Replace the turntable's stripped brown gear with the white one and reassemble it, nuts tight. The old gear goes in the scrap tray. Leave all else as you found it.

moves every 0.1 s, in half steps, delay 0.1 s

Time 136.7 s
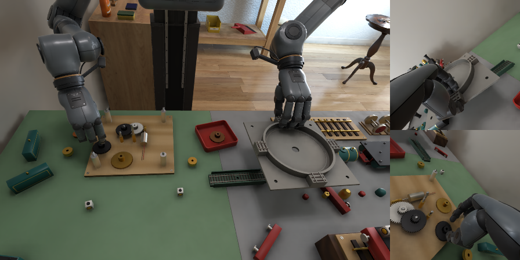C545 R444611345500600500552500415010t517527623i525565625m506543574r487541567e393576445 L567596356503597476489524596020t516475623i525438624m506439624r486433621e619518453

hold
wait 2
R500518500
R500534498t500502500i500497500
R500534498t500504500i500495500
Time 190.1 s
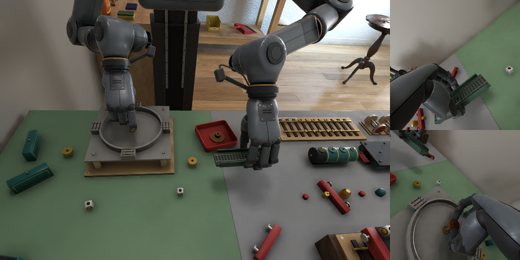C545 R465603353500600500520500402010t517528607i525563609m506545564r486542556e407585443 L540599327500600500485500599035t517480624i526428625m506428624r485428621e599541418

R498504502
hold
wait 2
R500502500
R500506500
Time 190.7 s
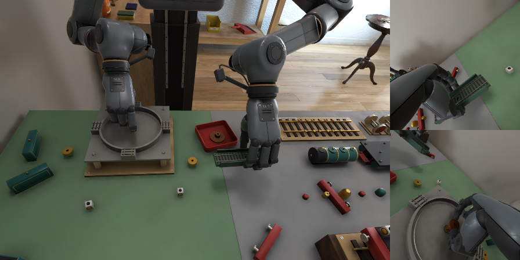C545 R465604353500600500520500402010t517528607i525563609m506545564r486542556e406585444 L540599327500600500485500599035t517480624i526428625m506428624r485428621e599541418

R498510502
R498510502
R500510502 Lt502486497r500503499
R500512500
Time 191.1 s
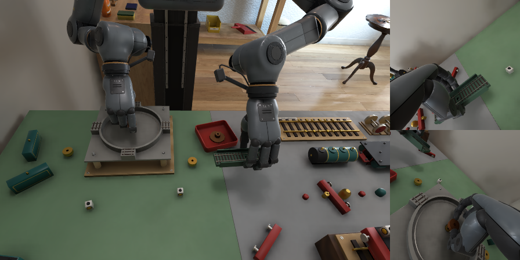C545 R465606353500600500520500402010t517528607i525563609m506545564r486542556e406584445 L540599327500600500485500599035t517480624i526428625m506428624r485428621e599541418

R500512500
R500512502
R500510502
R500512502
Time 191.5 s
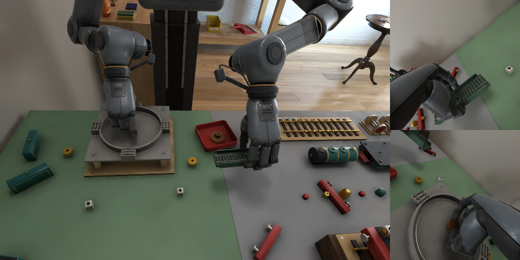C545 R465608353500600499520500402009t517528607i525563609m506545564r486542556e406584446 L540599327500600500485500599035t517480624i526428625m506428624r485429621e599541418

R500512502
R500508502
hold
hold
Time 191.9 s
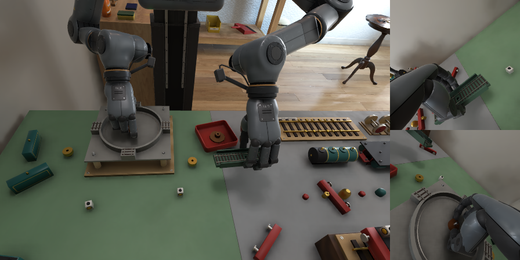C545 R465610353500600499520499402009t517528607i525563609m506545564r486542556e406584446 L540599327500600500485500599035t517480624i526428625m506428624r485429621e599541418

R500500500
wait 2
Lt500486498i500507499
Rt501504499i500494497
Rt500501500i500498499
Rt500499500i500501500
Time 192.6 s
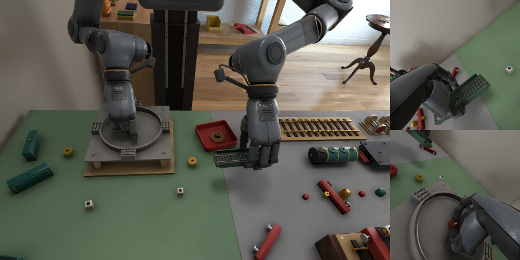C545 R465610353500600500520500402009t517528607i525563609m506545564r486542556e406585446 L540599327500600500485500599035t517480624i526428625m506428624r485429621e599541418

Rt500498500i500502500
Rt500498500i500502500
Rt500497500i500502500
Rt500494500i500506500m500499502r500499502
Rt500496500m500499506r500499505
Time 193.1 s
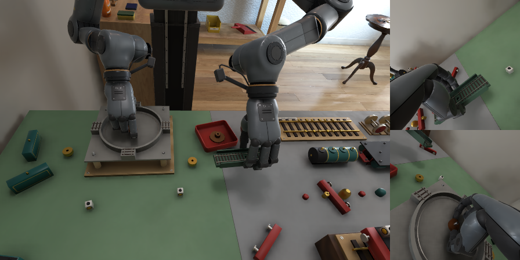C545 R465610353500600500520500402013t517525608i526566609m506545564r486542556e406585446 L540599327500600500485500599035t517480624i526428625m506428624r485429621e599541418

R500500502m500500506r500497506
Rm500500506r500498506
R500500500m500500505r500499505
R500498500t501500500m500499505r500501504
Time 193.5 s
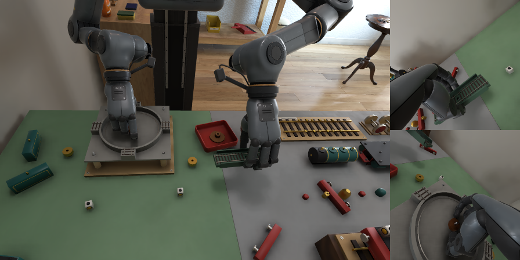C545 R465610353500600500520500402020t517521607i526571609m506544570r487540562e406585447 L540599327500600500485500599035t517480624i526428625m506428624r485429621e599541418

R500492500m500500503
R500480500
R500464500r500500501 L496500502
R500444498 L482498505500502500500
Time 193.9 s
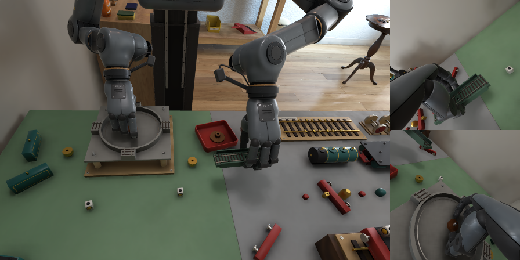C545 R465608353500600500520500402019t517521608i526571609m506544575r487541566e406585446 L540599327500600500485500599035t517480624i526428625m506428624r485429621e599541418

R498434498 L465496512
R488446495500498500500 L443494520500502500500
R471468490500496500500 L426494527
R453486481500494500500 L406494533500502500500
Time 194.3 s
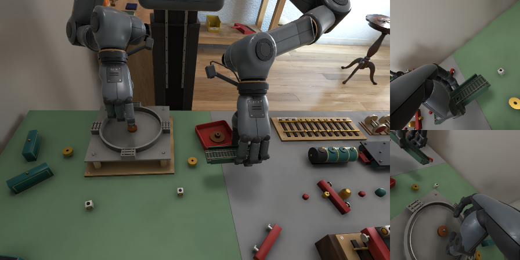C545 R464597353500600499521499402020t518521608i526571609m506544575r487540567e406584441 L533598330500600500486500599035t517480624i526428625m506428624r485429621e597543416

R436494476500494500500 L392494538e451516465
R422500471500494500500 L385492540500502502500e445514462
R414502468500494500500 L383494542
R409506466500496500500 L383496542502504500500
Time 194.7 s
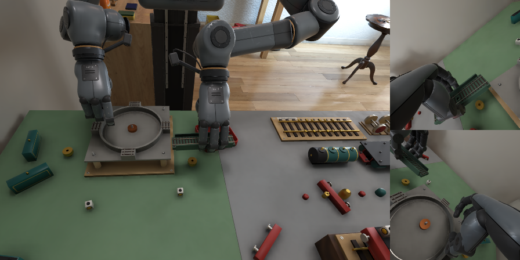C545 R451595348500600499525499403020t518521608i526571609m506544575r487540567e401581442 L510597338499600500488500599035t517480624i526428625m506428624r485429621e587547409

R411506466500496500500 L383496540
R420506472500494500500 L385496540500502502500e418512468
R432506477500494500500 L391498540500502502500e418508474
R451506481500496500500 L406502535e425506481
